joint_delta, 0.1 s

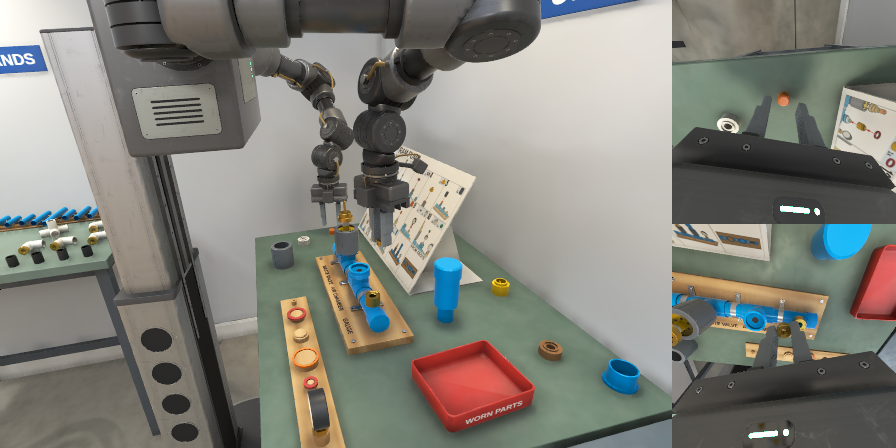R joints 89 12 -115 125 -69 -15 -7, 361 -110 180, 1 0 -100, 46 -89 0, 19. L joints 67 53 -122 120 -49 -35 46, 298 340 44, 0 0 -100, 98 -20 0, 35. Torso joints 885. Base. Camera 216 -767 491, 8 92 -38, 99 -11 -6

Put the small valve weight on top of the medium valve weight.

R536416517519499536595496 L501501500502499500500500 T499 B500500500
